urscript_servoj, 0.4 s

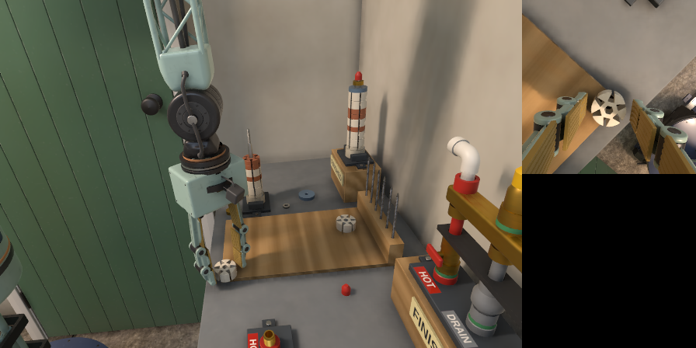R joints 3 55 124 -2 1 55, 641 -31 41, 0 0 -100, -82 -57 0, 64. Torso joints 220. Base. Camera 737 -580 534, 0 89 -46, 100 -5 -9
servoj([0.0507, 0.9521, 2.1645, -0.0412, 0.0262, 0.9540])
rq_move(162)
set_torso([0.220])
set_base([0.000, 0.000, 0.0000])

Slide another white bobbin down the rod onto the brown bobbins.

rq_move(192)
set_base([0.000, 0.000, 0.0001])
